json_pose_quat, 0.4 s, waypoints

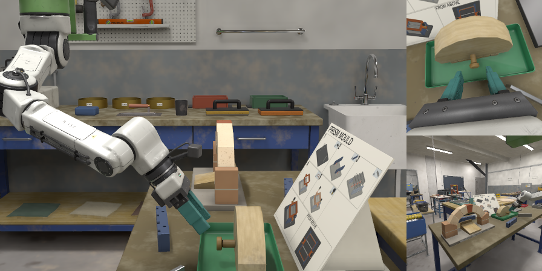R 724 -549 919, 61 -10 -79, -16 -99 0, 52. Base. Camera 601 -1531 1287, 13 98 -18, 99 -13 0
{"arm": {"position": [0.724, -0.549, 0.919], "rotation": [0.026, 0.943, -0.075, 0.323], "gripper": 0.052}, "base": [0.000, 0.000, 0.000]}

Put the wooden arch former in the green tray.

{"arm": {"position": [0.714, -0.547, 0.933], "rotation": [0.024, 0.943, -0.074, 0.323]}}
